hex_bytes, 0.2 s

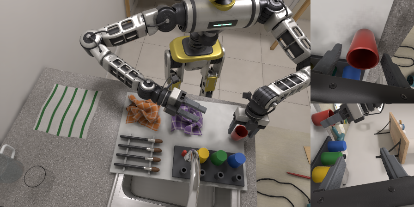R 175 649 295, 90 11 -42, 13 -99 3, 64. L 371 773 272, -5 96 -26, 98 0 -20, 73. Base. Camera 1011, 3 89 46, 100 -3 0

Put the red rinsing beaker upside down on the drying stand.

82782A7CD73F7C988D6B8800800800800800800573800800800
